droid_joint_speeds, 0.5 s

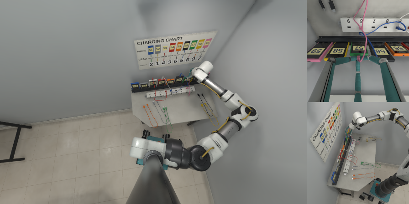R joints 85 48 -91 101 71 -66 -24, 709 -207 164, 39 14 -91, 13 97 20, 3, tips 0 -8 199, 9 7 199, -2 2 198. Torso joints 431. Base. Camera 37 1 1080, 35 8 -93, 20 -98 -1

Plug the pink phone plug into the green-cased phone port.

[0.08, -0.22, 0.01, -0.35, 0.26, -0.28, -0.19, 1.00, 0.000, 0.000, 0.000, 0.000, 0.000, 0.000, 0.000, 0.000, 0.000, 0.000, 0.000, 0.000, 0.000]
